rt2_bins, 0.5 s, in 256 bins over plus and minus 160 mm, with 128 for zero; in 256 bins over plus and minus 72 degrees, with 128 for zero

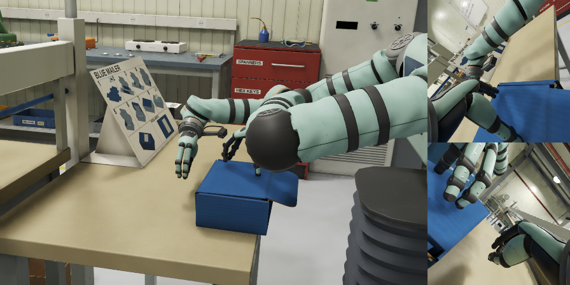R 586 -22 860, 0 42 -91, 0 91 42, 7, tips 12 29 105, 17 49 106, 3 49 105. L 451 -44 894, 9 -7 -99, -81 57 -11, 81, tips 13 11 103, 18 -88 105, 3 -87 107. Base. Camera 317 976 1255, 19 -94 -29, -98 -21 4

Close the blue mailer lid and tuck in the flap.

0 128 128 129 128 128 128 232 128 128 128 128 128 128 128 128 128 107 132 148 104 94 135 0 128 129 128 128 128 128 128 128 128 128 128 128
